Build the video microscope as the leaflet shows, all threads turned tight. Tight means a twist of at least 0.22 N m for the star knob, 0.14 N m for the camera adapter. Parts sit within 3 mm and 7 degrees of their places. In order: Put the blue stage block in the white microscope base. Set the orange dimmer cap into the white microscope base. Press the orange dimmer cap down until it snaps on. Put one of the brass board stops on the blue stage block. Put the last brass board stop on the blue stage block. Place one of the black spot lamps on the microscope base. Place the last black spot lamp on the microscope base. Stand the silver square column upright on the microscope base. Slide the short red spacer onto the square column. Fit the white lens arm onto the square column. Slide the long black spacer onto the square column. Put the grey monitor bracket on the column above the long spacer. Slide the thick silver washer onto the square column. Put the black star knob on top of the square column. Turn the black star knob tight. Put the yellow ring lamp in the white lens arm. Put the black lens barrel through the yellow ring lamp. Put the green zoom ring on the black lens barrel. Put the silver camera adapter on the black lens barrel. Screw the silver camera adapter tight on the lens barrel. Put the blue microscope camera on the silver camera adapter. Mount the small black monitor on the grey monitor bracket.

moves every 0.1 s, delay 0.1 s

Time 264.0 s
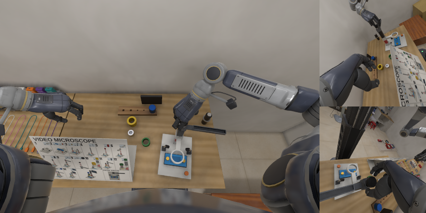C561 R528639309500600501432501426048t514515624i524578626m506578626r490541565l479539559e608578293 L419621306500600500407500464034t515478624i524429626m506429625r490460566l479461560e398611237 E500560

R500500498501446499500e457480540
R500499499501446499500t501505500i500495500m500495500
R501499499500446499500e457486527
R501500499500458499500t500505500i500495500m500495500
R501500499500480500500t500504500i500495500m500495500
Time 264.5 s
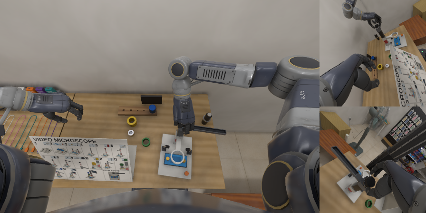C561 R528638309500600501518501402043t515518624i524575626m506576626r490540566l479539559e587570312 L419621306500600500407500464034t515478624i524429626m506429625r490460566l479461560e398611237 E500560

Rt500504500i500496500m500495500
Rt500501500i500499500m500499500
Rt500507499i500496499m500497499r500500499l500501500
Rt501514497i499493499m500494498r500500497l501501498
Rt501516496i499492498m500493497
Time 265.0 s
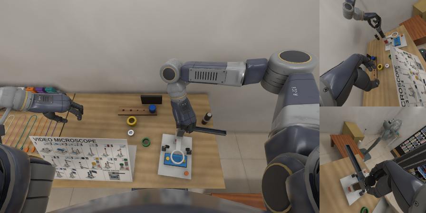C561 R528638309500600501544501410033t515522625i524570626m506570625r490540566l479539559e583569314 L419621306500600500407500464034t515478624i524429626m506429625r490460566l479461560e398611237 E500560

R501500498t501514497m500494498r500500497l501500497
Rt501512497m500494498r500500497
Rt501511498r500500497l500500498
Rt501510498i499494499m500495499r500500497l500500498
Rt501509498i499495499m500496499r500500497l500500498
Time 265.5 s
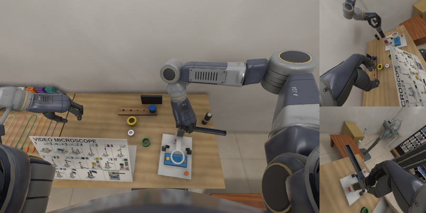C561 R528639309500600501544501410030t515524624i524568625m506568625r490540562l479539556e583569314 L419621306500600500407500464034t515478624i524429626m506429625r490460566l479461560e398611237 E500560

R501500499500504500500t501508498l500501498
R501500499500523500500t501507498i500496499m500497499r500501498l500501498e516504492
R501500499500543500500t501507499
R502500498500552501500r499502499l500501499e538510476
R502500498500554501500t502509498m500496499
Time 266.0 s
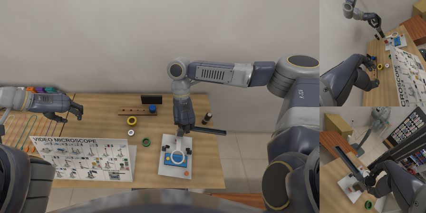C561 R528639309500600501512501401030t514523624i524568625m506568625r491540558l479540552e590571310 L419622306500600500407500464034t515478624i524429626m506429625r490460566l479461560e399611237 E500560

R502500499500554501500r499501499l500501499e542510464
R501500499501554501500r500501499
R500500498501554501500t502508499e538506456
R500500498500554501500t503509499i499496499r500501499
R501500498500552501500e528499457
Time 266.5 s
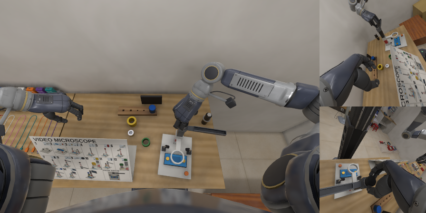C561 R528639309500600502428501430030t514524624i524568625m506568625r490542557l478542551e611576290 L419622306500600500407500464034t515478624i524429626m506429625r490460566l479461560e398611236 E500560

R501500499500550501500
R501501498500547501500t503508498e516502465
R500501498500543500500t502507499m500497500e509517467
R500500497500542500500t502506499i499497500r500500501l500500501
R500501498500543500500t503507499m500497499e493542467
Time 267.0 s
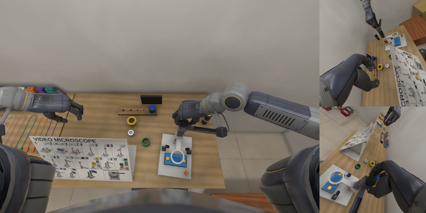C561 R528639309500600501403500524030t515524624i524568625m506568625r490543556l478542551e622579269 L419622306500600500407500464034t515478624i524429626m506429625r490460566l479461560e398611237 E500560

R500501498500545500500
R500501499500548500500t503506499r500500501l501499501
R501500499500550500500t502505499m500498499
R501500499500553500500t502504499i500497499r500499502l501499502
R501500500500554500500
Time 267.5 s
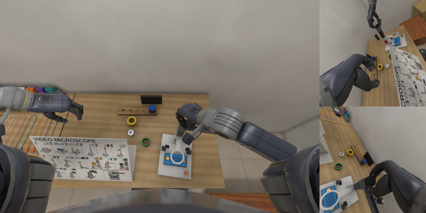C560 R527639309499600501455498590031t515523624i524569626m506569625r490542558l479541552e610607254 L419621307500600500407500464034t515478624i524429626m506429625r490460566l479461560e398611237 E500560

R500500499500551499500t501505499
R500500498499547499500t502508499i499496499m500497499
R500501496499540499500t501506499i499497499e426528481
R501502495499522499500t500501500i500499500m500499500e455514485
R501502495499507499500t500498500i500501500m500501500e485504495
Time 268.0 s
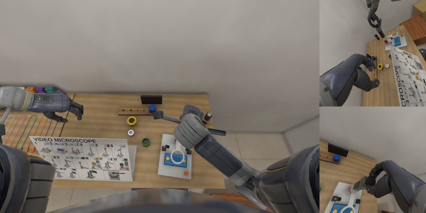C561 R528639310499600502543499590030t515524624i524568625m506569625r490542559l479540554e573630249 L419622307500600500407500464034t515478624i524429626m506429625r490460566l479461560e398611237 E500560

Rt500497500i500503500m500503500
Rt501496500i500504500m500504500
Rt501494500i500507500m500506500r500500501
Rt500495500i500507500m500506500r500499503l500499502
Rr500499505l500498503
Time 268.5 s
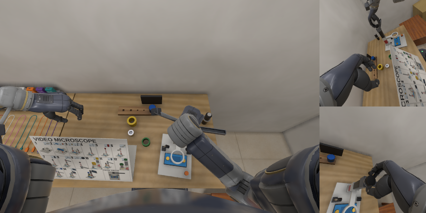C561 R528639309500600501548499587040t515519624i524573625m506573625r490541560l479540554e569630248 L419621307500600500407500464034t515478624i524429626m506429625r490460566l479461560e398611237 E500560

hold
Rm500501500l501499502
R502499500500493500500r500500502l501500502e510498502
R502499501500474500500e544487509
R502500500500456499500e573472513
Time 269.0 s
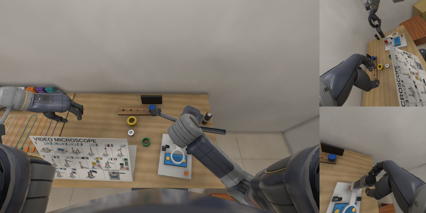C560 R528639309500600501545499590047t515516624i524578625m506578625r490540565l479538558e571630248 L419622307500600500407500464034t515478624i524429626m506429625r490460566l479461560e398611237 E500560

R502501497500448499500l500501501
R502500496500446500500e573452503
R501499497499446500500e562447504
R499499498500448500500
R499499499500451501500
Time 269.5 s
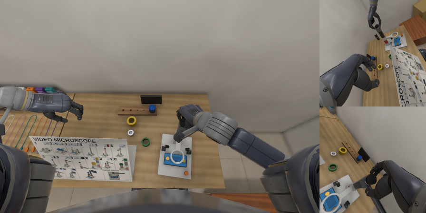C561 R528639309501600501455500589048t515516624i524578625m506578625r490540566l479539559e608609253 L419621307500600500407500464034t515478624i524429626m506429625r490460566l479461560e398611237 E500560

R500498500500453501500
R500498501500455501500e518443537
R500498501500456501500
R500498501501456501500e495479532
R499498500501452501500
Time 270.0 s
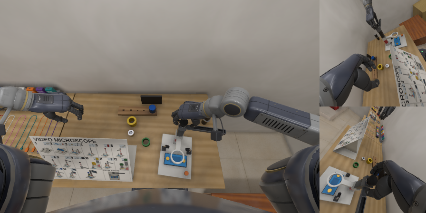C561 R528640309501600500403501523048t515516624i524578625m506578625r490540566l479539559e622579270 L419622307500600500407500464034t515478624i524429626m506429625r490460566l479461560e398611237 E500560

R499499499500448500500
R499499499500446500500
R499499499500445500500e468496547
R500499499500445499500
R500499499500446499500e461490543
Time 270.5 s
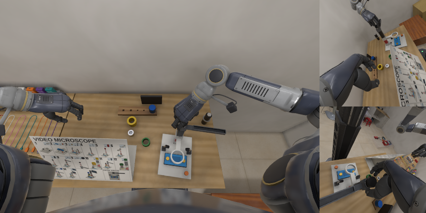C561 R528639309500600501426501433048t515516624i524578625m506578625r490540566l479539559e610577291 L419622306500600500407500464034t515478624i524429626m506429625r490460566l479461560e398611237 E500560

R500500498500446499500e458484540
R501500498500446499500t500505500i500495500m500496500e456481536
R501500499500446499500
R501500499501451499500t500505500i500495500m500496500e463490521
R500500498500471500500t500504500i500495500m500496500
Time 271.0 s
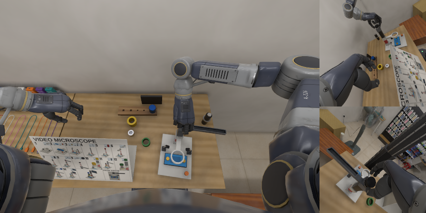C561 R528639309500600501520501402041t515519624i524574625m506575625r490540566l479539559e588570311 L419621306500600500407500464034t515478624i524429626m506429625r490460566l479461560e398611236 E500560

R501500499500491500500t500504500i500496500m500496500
R502500499m500496500
Rt500504500i499498500m500498500
Rt501514497i499493498m500495498r500500498l500500498
Rt502520494i499490497m500492497r500500497
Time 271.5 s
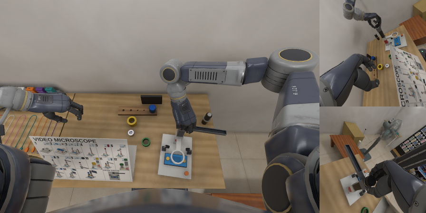C561 R528639309500600501544501410032t515523624i524570625m506570625r490540566l479539559e583568314 L419621306500600500407500464034t515478624i524429626m506429625r490460566l479461560e398611237 E500560

R500500499500505500500t501515496i499492498m500494498l501500497
R501499498500525501500i499491499m500493499r500500497e518504491
R502499498500545501500t502512498m500494499r500500497l501501498
R502500498500553501500i499492498r500500497l500500498e540510475
R502500499500554501500t502510498i499494499m500496499r500500497l500500498
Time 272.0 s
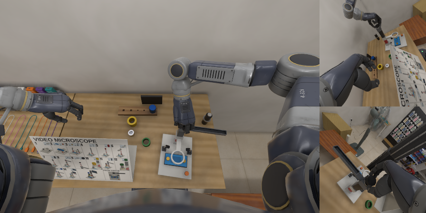C561 R528639309500600501520501402029t514525624i524569625m506569625r490540562l479539556e591570310 L419622306500600500407500464034t515478624i524429626m506429625r490460566l479461560e399611236 E500560

R502500499500554501500t502508498i499496499m500498499l500500498e541509465
R501500499500554501500t502505499i499497499m500499499r500501498l500501498
R501500499500554501500t502504499i499498499e537504457
R500500498500553501500t502503500m500499500r499501500l500500501
R500499498500552500500t502504500r499501502
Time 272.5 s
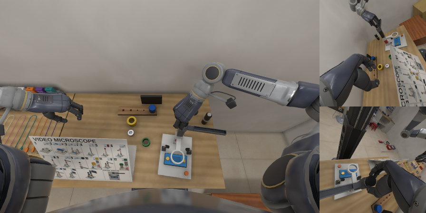C561 R528639309500600501427501432030t514524624i524568625m506569625r491541558l479540553e612574290 L419621306500600500407500464034t515478624i524429626m506429625r490460566l479461560e398611237 E500560

R501500499500550500500t503508498i499496499m500497499r500501501l500500501e522493465
R501500499501546501500m500497499r500501499l500501499e516492471
R500500498500542501500i499495499r500501498e510513469
R500500498500540501500t502509498i499494499m500496499r500501498l500501498e503533466
R500500498500542500500t502512498i499493499m500495499r500501498
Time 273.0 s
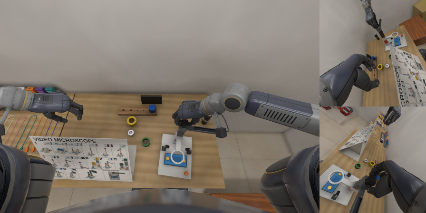C561 R528639309500600502402500517030t515524624i524569625m506569625r490542559l478541553e622575271 L419621306500600500407500464034t515478624i524429626m506429625r490460566l479461560e398611237 E500560

R500500498500543500500
R500500499500546500500
R500500500500550500500t503510498i499494499m500496499l500500499
R500500500500553500500t502507499i499495499m500497499
R501500500500554500500t502505499i499496499m500498499l501500501
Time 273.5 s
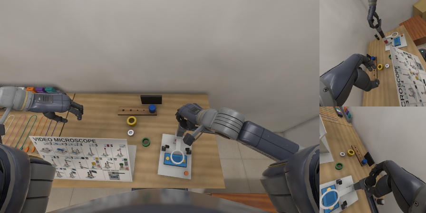C561 R527639309499600501454498589029t515525624i524569626m506568625r490543556l478542551e611605255 L419621307500600500407500464034t515478624i524429626m506429625r490460566l479461560e398611237 E500560

R501499500500552500500t501504499i500497499r500499502l501499502
R500499499499548500500t501503500m500499500r500498503l501499503
R500500496499541499500t501502500i500498500r500499502l500499501
R501502494498524499500t501501500i499500500m500499500r500501499l500501499
Rt501500500i499501500m500501500r500500498l500501498
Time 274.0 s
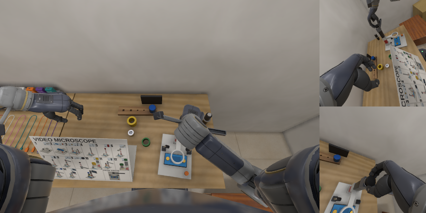C561 R527638310498600502536498593031t515523625i524569625m506569625r490542559l479541553e575629250 L419621307500600500407500464034t515478624i524429626m506429625r490460566l479461560e398611237 E500560

R502502497499501499500t500498500i500502500m500502500r500500498
Rt500497500i500503500m500504500r500501499
Rt500495500i500505500m500505500r500501500
Rt500494500i500507500m500507500r500500503l500499504
Rm500505500r500499504l500499503
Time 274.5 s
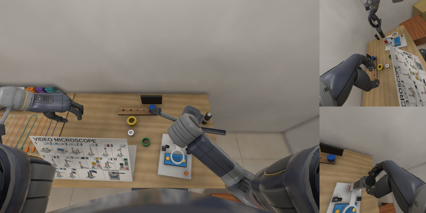C561 R528639309499600501548499588038t515520625i524573626m506573625r490543557l478542552e570630249 L419621307500600500407500464034t515478624i524429626m506429625r490460566l479461560e398611237 E500560

Rl501497504
Rr500497504l501498503
R502500500500495500500r500498504l501499503e507498500
R502500501501475500500r500499504e539488504
R502500500501455499500l500500502
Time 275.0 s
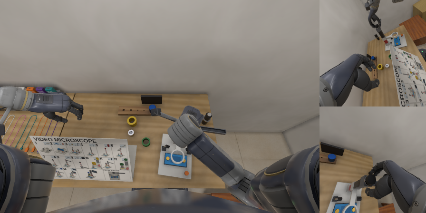C560 R528639309500600501547499588048t515516625i524578626m506578625r491540562l479539557e572630249 L419622307500600500407500464034t515478624i524429626m506429625r490460566l479461560e398611237 E500560

R502500497500447499500e580460507
R502500496499445500500e567455496
R501500496499446500500e557452498
R500499497500448500500e551445512
R499498499500450500500
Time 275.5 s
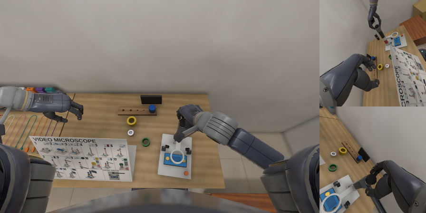C561 R528640309501600501456500590048t515515625i524578626m506578625r490540565l479539559e607610251 L419621307500600500407500464034t515478624i524429626m506429625r490460566l479461560e398611237 E500560

R499498500500453501500
R500498501500455501500e518447535
R501498501501455501500
R500498501501454501500e496478535
R499499500500450500500
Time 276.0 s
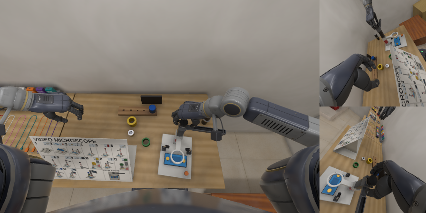C561 R528640309501600501403501522048t515515625i524578626m506578625r490540565l479539559e621582268 L419622307500600500407500464034t515478624i524429626m506429625r490460566l479461560e398611237 E500560

R499499499500446500500
R499498499500445500500
R499499498500446500500e468495547
R499500498500446500500
R500500499500446499500e460490543
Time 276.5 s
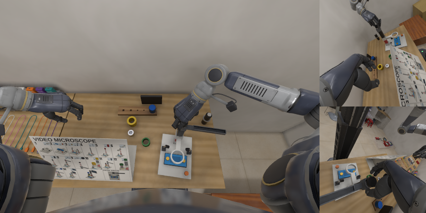C561 R528639309500600501421501439048t515515625i524578626m506578625r490540565l479539559e610579291 L419621306500600500407500464034t515478624i524429626m506429625r490460566l479461560e398611237 E500560

R501499499500446499500e458481541
R501499498500446499500t500506500i500494500m500495500e457479536
R500500498501446499500
R500500499500453500500i500494500m500495500e465490520
R501500499500473500500t500505500i500495500m500495500
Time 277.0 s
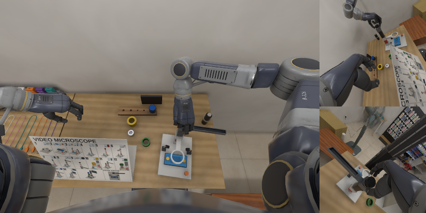C561 R528639309500600502522502402040t515519625i524574626m506574625r490540565l479539559e588571311 L419621306500600500407500464034t515478624i524429626m506429625r490460566l479461560e398611236 E500560

Rt500505499i500497499m500498499
Rt501515496i499492498m500493498r500501498l500501499
Rt501516496i499492498m500493498r500500497l501500497
Rt502516496i499490498m500492498l501501497
Ri499491498r500500497
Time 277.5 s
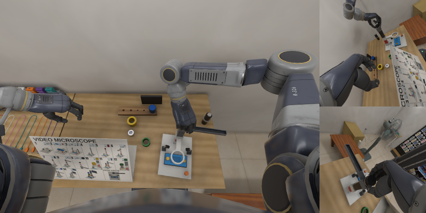C561 R528639309500600501544501410030t515525624i524569625m506569625r491541564l479539558e583569314 L419621306500600500407500464034t515478624i524429626m506429625r490460566l479461560e398611237 E500560

R500499499500505500500r499500497l500500498
R501499499500525500500t502514497m499494498l500500498
R501500499500545501500t502512498i499493499m499495499r500500497l500500498e532509482
R502500498500553501500t502511498i499494499m500496499l500501498
R502499498500554501500t502509498i499495499r500501497l500501498e542510469
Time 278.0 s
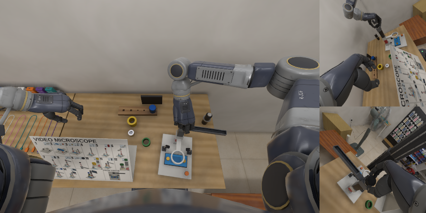C561 R528639309500600501510501401029t515525624i524569625m506569625r490540560l479540554e591572310 L419622306500600500407500464034t515478624i524429626m506429625r490460566l479461560e399611237 E500560

R502500498500554501500t502507498i499496499m500497499l500501498
R501500499500554501500t502505499i499497499m500498499r500501499l500501499e540509459
R500500499500554501500t502505499r500502500
R500500498500554501500t502507499e533502455
R501499498500552501500t502510498i499495499m500496499
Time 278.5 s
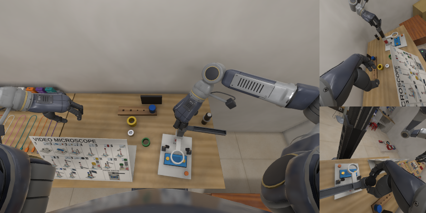C561 R528639309500600501420501440031t515524624i524569625m506569625r490542557l478541552e612577289 L419621306500600500407500464034t515478624i524429626m506429625r490460566l479461560e398611237 E500560

R501500499500550500500t502513498i499494499m500495499r499501499
R500500498500547500500e514507465
R500500498500544501500t502512498l500501499e508519465
R500500498500543501500t502509498i499495499e500531465
R500500498500544500500t502507498i500496499m500497499
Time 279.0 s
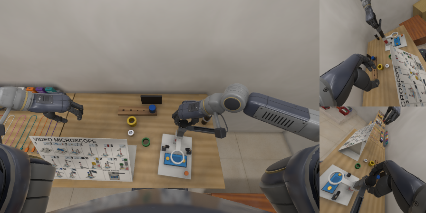C561 R528639309500600501404500527030t514525624i524569625m507569625r490543557l478542551e622580268 L419621306500600500407500464034t515478624i524429626m506429625r490460566l479461560e398611237 E500560

R500500499500546500500t502505499i500497499l501499500
R500500499500549500500t502504499m500498499r500499501l501499501
R501500500500551500500t503507499i499496499m499497499r500499502l501499502
R501500500500553500500t503509498i499495499m499496499r500500501l500500501
R500500500500554500500t503511498m500495499r500501499
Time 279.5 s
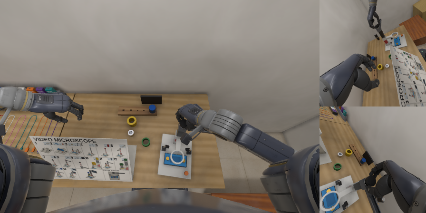C560 R527639309499600501459498591031t515524624i524569625m506570625r490542557l478541552e608608253 L419622307500600500407500464034t515478624i524429626m506429625r490460566l479461560e398611237 E500560

R500499499500552500500i499494499l500501499
R501499498499548499500t502510498e417539487
R501500496499536499500t501505499i500497499m500498499
R500502494499517499500t499500500i500501500m499500500r500500501l500499501
R501502496499504499500t500498500i500502500m499502500
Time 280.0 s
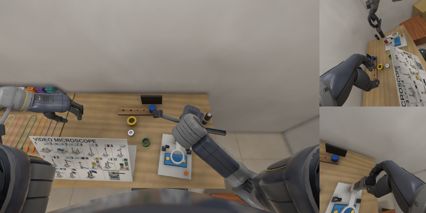C561 R528639310498600502541499591030t515524624i524569625m507569625r490543557l478542552e572630248 L419622307500600500407500464034t515478624i524429626m506429625r490460566l479461560e398611237 E500560

Rt501497500i500503500m500503500
Rt501496500i500504500m500504500
Rt500494500i500507500m500506500r500499501l501500501
R500500498t500495500m500505500r500498503
Rr500500504l501498503
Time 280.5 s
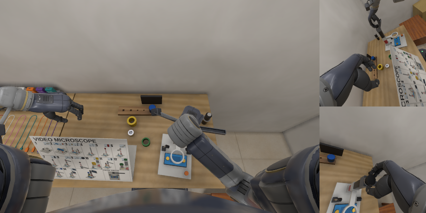C561 R528639309500600502548499588041t515519624i524574625m506575625r490543558l478541553e569630247 L419622307500600500407500464034t515478624i524429626m506429625r490460566l479461560e398611237 E500560

Rr500499505l501498503
Rt500499500r500499505l500499502
R502500500500488500500l500500502e517496502
R502500500500468499500e552484509
R502500499500453499500l501500502
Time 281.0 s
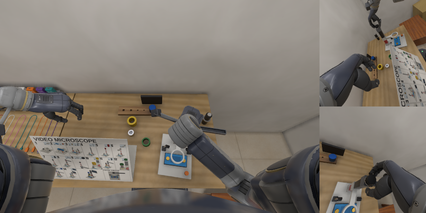C560 R528639309500600501546499589047t515516624i524578625m506578625r490541564l478539556e573630248 L419622307500600500407500464034t515478624i524429626m506429625r490460566l479461560e398611237 E500560

R502500498500447500500e578458507
R502500497500446500500r500500501l500500502
R501499497499447500500
R499498498499449500500l500500501
R499498499500451501500
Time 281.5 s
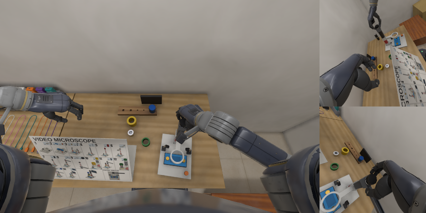C560 R528640309501600501450500587047t515516624i524578625m506578625r490541566l478539559e609607253 L419621307500600500407500464034t515478624i524429626m506429625r490460566l479461560e398611237 E500560

R500498500500454501500e527439532
R500498501501456501500
R500499501501456501500e503466534
R500499501500455500500
R499498500500450500500
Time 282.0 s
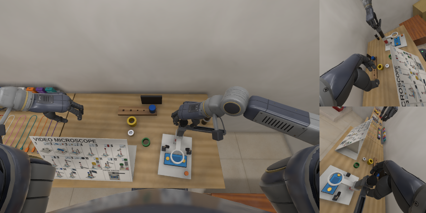C561 R528640309501600501402501518047t515516624i524578625m506578625r490541566l478539559e622579270 L419622307500600500407500464034t515478624i524429626m506429625r490460566l479461560e398611237 E500560

R499498499500446501500
R499499498500446500500e471499545
R499499498500446500500
R500500499500445499500e462492546
R500500499500446499500e459488543
